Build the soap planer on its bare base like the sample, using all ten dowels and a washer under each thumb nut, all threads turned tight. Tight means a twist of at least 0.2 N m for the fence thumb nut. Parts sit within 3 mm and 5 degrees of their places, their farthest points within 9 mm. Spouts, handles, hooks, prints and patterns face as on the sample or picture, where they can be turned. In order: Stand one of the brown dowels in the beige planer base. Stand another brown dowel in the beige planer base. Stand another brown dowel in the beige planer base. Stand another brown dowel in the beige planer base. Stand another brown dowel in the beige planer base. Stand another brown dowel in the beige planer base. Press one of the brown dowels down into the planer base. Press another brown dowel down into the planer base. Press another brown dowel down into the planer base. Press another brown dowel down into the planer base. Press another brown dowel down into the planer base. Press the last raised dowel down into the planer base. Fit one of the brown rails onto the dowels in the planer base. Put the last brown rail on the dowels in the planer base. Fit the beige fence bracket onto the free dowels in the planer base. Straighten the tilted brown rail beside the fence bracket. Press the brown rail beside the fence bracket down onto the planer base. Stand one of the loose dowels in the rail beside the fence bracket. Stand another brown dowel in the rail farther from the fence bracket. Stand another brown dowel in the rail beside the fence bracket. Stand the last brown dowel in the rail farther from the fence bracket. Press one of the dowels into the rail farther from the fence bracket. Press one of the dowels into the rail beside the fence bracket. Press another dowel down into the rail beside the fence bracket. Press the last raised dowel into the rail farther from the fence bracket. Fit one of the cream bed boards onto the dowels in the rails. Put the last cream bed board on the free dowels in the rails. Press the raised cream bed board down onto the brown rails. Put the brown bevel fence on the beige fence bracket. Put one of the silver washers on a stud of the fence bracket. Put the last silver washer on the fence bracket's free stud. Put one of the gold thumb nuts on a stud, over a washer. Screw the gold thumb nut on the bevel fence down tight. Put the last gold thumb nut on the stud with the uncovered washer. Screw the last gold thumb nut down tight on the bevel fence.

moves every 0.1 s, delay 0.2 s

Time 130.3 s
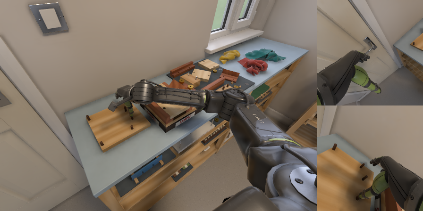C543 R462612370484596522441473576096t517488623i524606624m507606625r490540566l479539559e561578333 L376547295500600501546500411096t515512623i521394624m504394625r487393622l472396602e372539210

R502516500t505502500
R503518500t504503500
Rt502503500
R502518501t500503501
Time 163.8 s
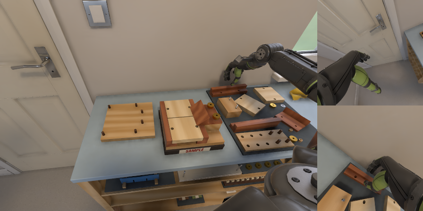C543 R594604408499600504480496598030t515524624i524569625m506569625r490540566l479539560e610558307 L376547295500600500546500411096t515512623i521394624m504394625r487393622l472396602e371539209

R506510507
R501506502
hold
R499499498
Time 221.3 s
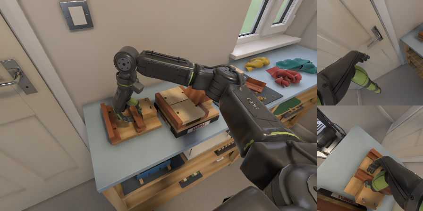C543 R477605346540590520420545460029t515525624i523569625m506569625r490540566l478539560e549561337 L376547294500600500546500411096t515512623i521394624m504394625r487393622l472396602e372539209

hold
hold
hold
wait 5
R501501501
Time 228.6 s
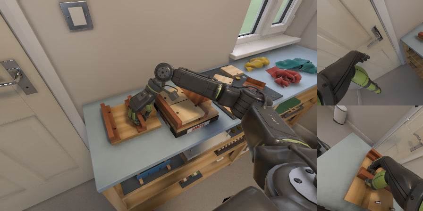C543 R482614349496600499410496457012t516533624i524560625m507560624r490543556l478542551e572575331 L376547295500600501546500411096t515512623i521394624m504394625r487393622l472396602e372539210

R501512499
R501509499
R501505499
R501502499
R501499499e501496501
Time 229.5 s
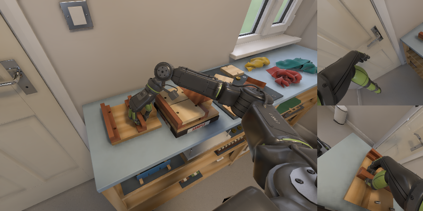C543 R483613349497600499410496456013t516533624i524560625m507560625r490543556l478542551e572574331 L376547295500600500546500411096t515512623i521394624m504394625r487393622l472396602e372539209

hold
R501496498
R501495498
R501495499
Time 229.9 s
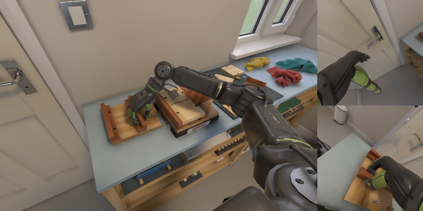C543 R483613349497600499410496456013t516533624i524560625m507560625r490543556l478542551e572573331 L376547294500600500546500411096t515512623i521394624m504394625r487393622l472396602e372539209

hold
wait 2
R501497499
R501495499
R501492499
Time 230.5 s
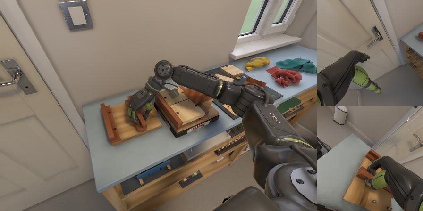C543 R483612349497600498410496456013t516533624i524560625m507560625r490543556l478542551e572573331 L376547294500600500546500411096t515512623i521394624m504394625r487393622l472396602e372539209

R501491499
R501490499
R501490499
R500490499
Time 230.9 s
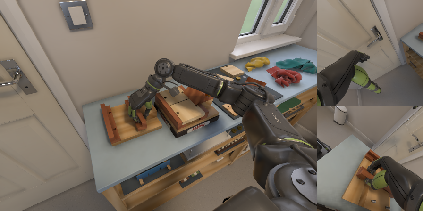C543 R483609349497600498410496457013t516533624i524560625m507560625r490543556l478542551e572572331 L376547294500600500546500411096t515512623i521394624m504394625r487393622l472396602e372539209

R500491499
R501492499
R501494499
R501496499
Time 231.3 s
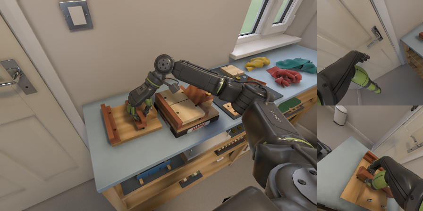C543 R483606349497600498410496456013t516532624i524560625m507560625r490543556l478542551e572571332 L376547294500600500546500411096t515512623i521394624m504394625r487393622l472396602e372539209

R501497499
hold
hold
hold
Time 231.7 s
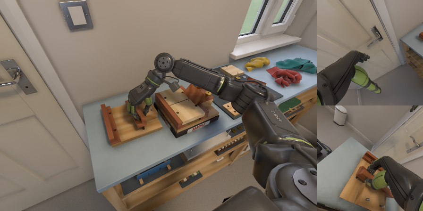C543 R483605349497600498410496456013t516532624i524560625m507560625r490543556l478542551e572571332 L376547294500600500546500411096t515512623i521394624m504394625r487393622l472396602e372539209

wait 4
R501498498502500501500
R501499498503500501500t505542477i496479491m498479488
R502499497503500501500t505544475i496478491m498478487
R502499496504500502500
R502500496505499503500
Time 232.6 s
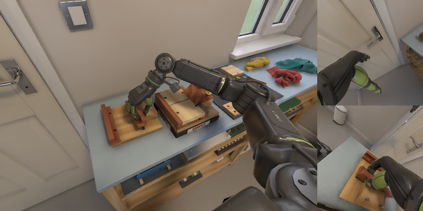C543 R483605348496600500410496456012t516532624i525560625m506560625r490543556l478542551e573571332 L376547294500600500546500411096t515512623i521394624m504394625r487393622l472396602e372539209

R502500496505499502500
R502501496505500502500t505545474i489480490
R502501495505500503500
R502501496505499503500
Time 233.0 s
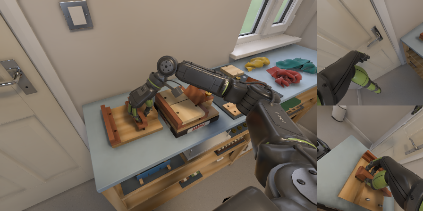C543 R483606347493600507410497456012t516532624i530558625m505559625r490543556l478542551e576571330 L376547294500600500546500411096t515512623i521394624m504394625r487393622l472396602e372539209

R501500497505499502500
R501500497505500502500i493478490m500478487
R502500497505500503500
R502500496504500503500
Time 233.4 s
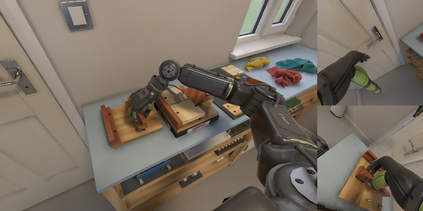C543 R483607346490599513410497456012t515532624i526559625m505560625r490543556l478542551e579572329 L376547294500600500546500411096t515512623i521394624m504394625r487393622l472396602e372539209

R502500496503500502500t506545474i488478489
hold
R500498499502499501500
R500498499
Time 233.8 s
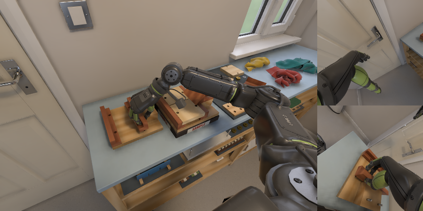C543 R484608346487597518410496456012t516532624i529559625m507560625r490543556l478542551e581572328 L376547294500600500546500411096t515512623i521394624m504394625r487393622l472396602e372539209

hold
R501498500500500500500
hold
Rt507545474i491476488
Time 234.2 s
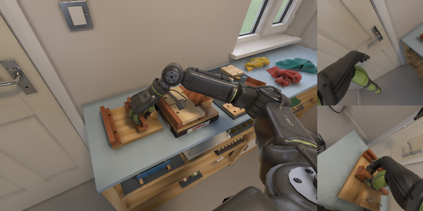C543 R484608346487597519410497456012t516532624i528559625m507560625r490543556l478542551e581572328 L376547294500600500546500411096t515512623i521394624m504394625r487393622l472396602e372539209

hold
hold
R501499499500501503500
R501500499500502505500
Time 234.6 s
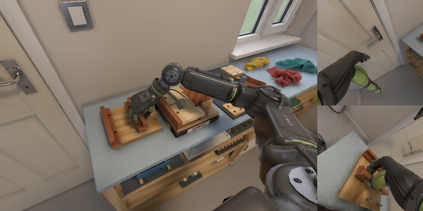C543 R484608346487597519410497456012t516532624i526559625m507560625r490543556l478542551e581572328 L376547294500600500546500411096t515512623i521394624m504394625r487393622l472396602e372539209

R501501498501502504500
R501501498502501502500
R501502498502500501500
R501502498502500501500
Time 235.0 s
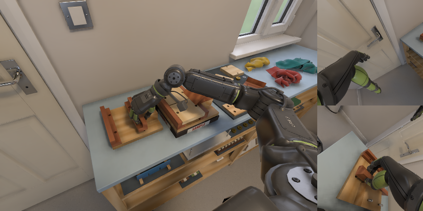C543 R484608346483597519410493457012t516532624i525559625m507560625r490543556l478542551e583573327 L376547294500600500546500411096t515512623i521394624m504394625r487393622l472396602e372539209

R502502498503500501500
R502503498503500502500
R502503498503500502500
R501503498504500502500
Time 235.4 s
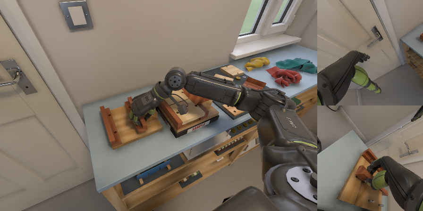C543 R484609345482596522410493457012t516532624i525559625m507560625r490543556l478542551e585574326 L376547294500600500546500411096t515512623i521394624m504394625r487393622l472396602e372539209

R501505497504500501500
R501505498503500501500
R501503498502500502500
R501501498502500502500
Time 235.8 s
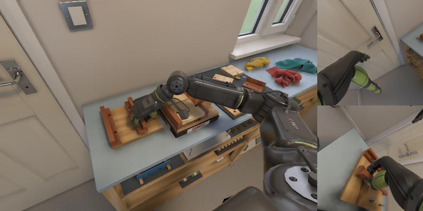C543 R484611345480594527410493457012t516532624i525559625m507560625r490543556l478542551e586574325 L376547295500600500546500411096t515512623i521394624m504394625r487393622l472396602e372539209

R501500499
hold
hold
hold
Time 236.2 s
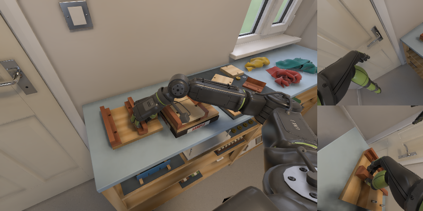C543 R484612344478593528410492457012t516532624i525559625m507560625r490543556l478542551e587575324 L376547294500600500546500411096t515512623i521394624m504394625r487393622l472396602e372539209

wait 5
R501501499
R501502499
R501502499
hold
hold
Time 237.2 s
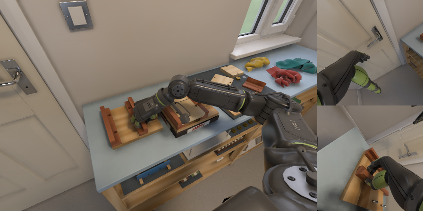C543 R484613344478593528410492457012t516532624i525559625m507560625r490543556l478542551e587575324 L376547294500600500546500411096t515512623i521394624m504394625r487393622l472396602e372539209

R500498500500500499500
R500496500500499498500
R500493501498499498500
R499490502496500499500
R499488503496500498500
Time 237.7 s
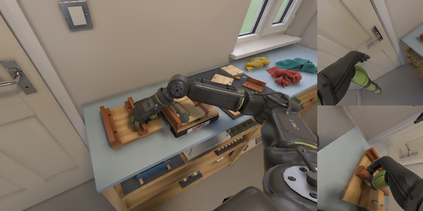C543 R484613344480594527411494456012t516532624i525559625m507560625r490543556l478542551e586575325 L376547294500600500546500411096t515512623i521394624m504394625r487393622l472396602e372539209

R499489502496500498500
R499492501496501498500e494494505
R499494500497501499500
R498496499499502500500
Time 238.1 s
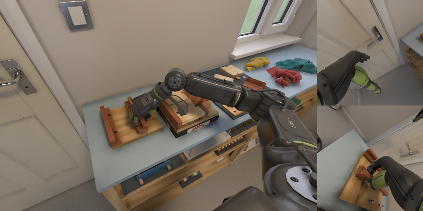C543 R484609345483596521410494456012t516532624i525559625m507560625r490543556l478542551e583573327 L376547294500600500546500411096t515512623i521394624m504394625r487393622l472396602e372539209

R498499497500503500500t508544474m498477485
R499501497502502501500
R500502497503501501500
R501501498
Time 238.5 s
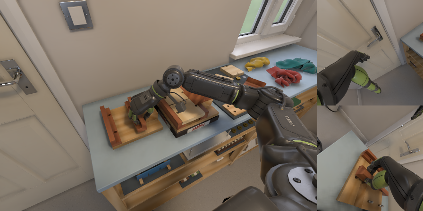C543 R483609345485597520409494459012t516532624i525559625m506560625r490543556l478542551e582572327 L376547294500600500546500411096t515512623i521394624m504394625r487393622l472396602e372539209

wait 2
R501501499t504525490i496487495m500487493
Rt500499500i500499500m500499500
Rt500498500i501502500m500502500
Rt500497500i501504500m499504500
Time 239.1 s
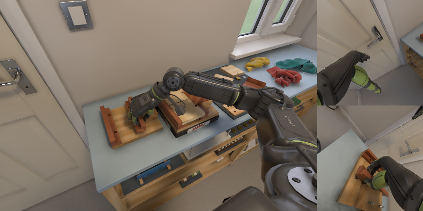C543 R483609345484596522409494459013t516531624i524560625m506560625r490543556l478542551e583573327 L376547294500600500546500411096t515512623i521394624m504394625r487393622l472396602e372539209

Rt500492500i500510500m500509500r500499502l500499501
Ri499511501m500509500r500497503l501497503
Rt499496500i499511501m501505500r500498506l500499504
Rt499500500i499509501r500499504l500499503
